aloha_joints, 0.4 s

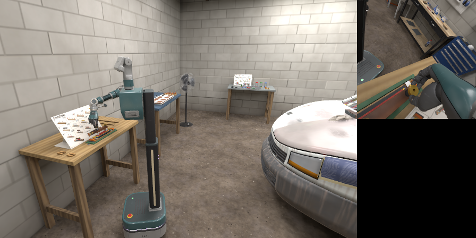R joints 73 76 -90 110 117 -62 -74, 400 -229 125, -1 0 -100, -9 100 1, 19, tips 14 28 124, 24 62 126, 6 61 126, -10 43 56, -22 42 51. Torso joints 789. Base. Camera -141 1486 768, -12 -94 -33, -99 12 0
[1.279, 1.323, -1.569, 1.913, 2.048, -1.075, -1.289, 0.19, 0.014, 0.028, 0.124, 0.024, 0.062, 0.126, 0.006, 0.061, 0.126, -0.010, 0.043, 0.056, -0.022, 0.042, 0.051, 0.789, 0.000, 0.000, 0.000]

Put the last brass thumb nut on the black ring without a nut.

[1.268, 1.319, -1.573, 1.907, 2.044, -1.063, -1.297, 0.04, 0.017, 0.042, 0.120, 0.022, 0.051, 0.122, 0.006, 0.057, 0.124, -0.010, 0.043, 0.056, -0.021, 0.041, 0.052, 0.789, 0.000, 0.000, 0.000]
